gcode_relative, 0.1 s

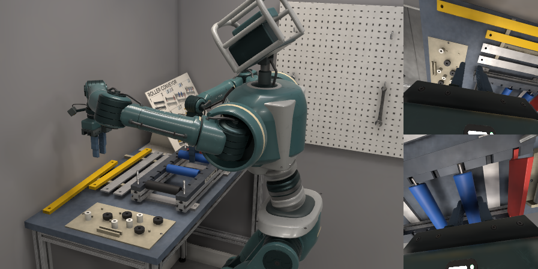R 343 -201 878, 1 0 -100, -1 -100 0, 31. L 538 127 986, 0 1 -100, -1 -100 -1, 26. Base. Camera -354 1345 1586, 37 -86 -34, -92 -40 1

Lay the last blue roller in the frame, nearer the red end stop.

T1 G91 G1 X0.4 Y-0.1 Z-2.3 A0.0 B0.2 C0.0 S0.0
